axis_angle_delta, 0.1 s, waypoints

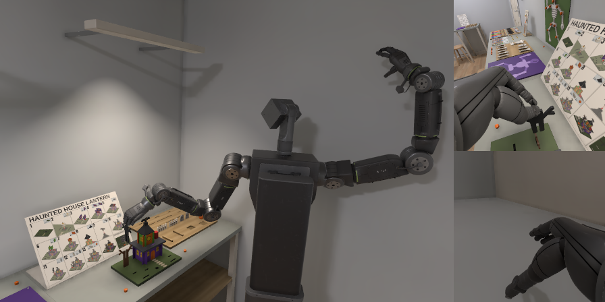R 128 -361 960, 96 28 -6, -8 45 89, 81, tips 13 -10 103, 18 89 104, 3 90 105, -11 90 102, -24 88 86. L -31 661 223, 19 51 -84, 91 -41 -4, 0, tips 13 -31 104, 14 -43 105, 6 -37 56, -8 -35 50, -18 -34 45. Base. Camera -1123 108 818, 97 11 -21, 12 -99 6

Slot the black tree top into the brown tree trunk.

right position: 0.1 0.0 0.0; rotation: 0.35 0.94 0.04 0.4; index: 0.0 0.0 0.0; middle: 0.0 0.0 0.0; ring: 0.0 0.0 0.0; little: 0.0 0.0 0.0
left position: -1.3 -0.3 -2.3; rotation: -0.23 -0.11 0.97 1.4; thumb: 0.1 -0.6 -0.1; index: 0.1 0.5 -0.2; middle: 0.0 0.0 0.0; ring: 0.0 0.0 0.0; little: 0.0 0.0 0.0
base: 0.0 0.0 0.0
